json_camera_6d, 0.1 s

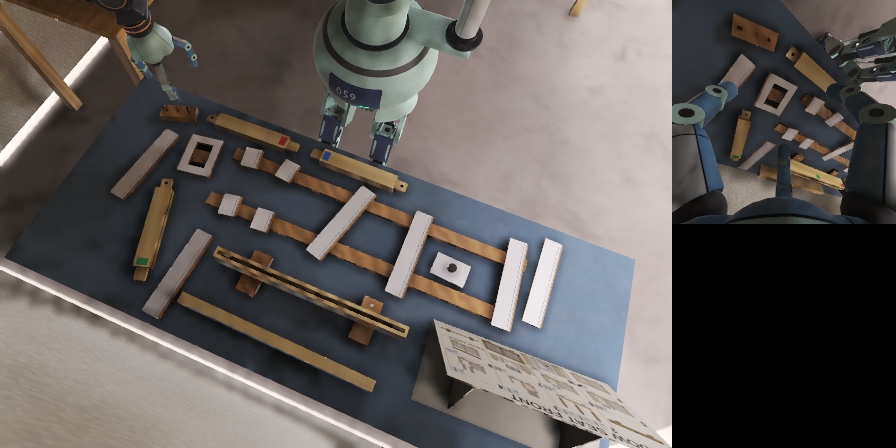R -387 -346 984, 7 36 93, 97 21 -15, 107, tips 0 -65 147, 52 30 147, -52 30 147. Base. Camera 1026, 3 -38 -92
{"arm": {"position": [-0.387, -0.346, 0.984], "rotation": [0.247, -0.911, 0.331, 0.966, 0.207, -0.153], "gripper": 0.107, "thumb": [0.000, -0.065, 0.147], "index": [0.052, 0.030, 0.147], "middle": [-0.052, 0.030, 0.147]}, "base": [0.000, 0.000, 0.000]}

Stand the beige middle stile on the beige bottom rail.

{"arm": {"position": [-0.400, -0.280, 0.989], "rotation": [0.191, -0.924, 0.331, 0.978, 0.152, -0.142], "gripper": 0.089, "thumb": [0.000, -0.057, 0.147], "index": [0.042, 0.024, 0.147], "middle": [-0.042, 0.024, 0.147]}, "base": [0.000, 0.000, 0.000]}
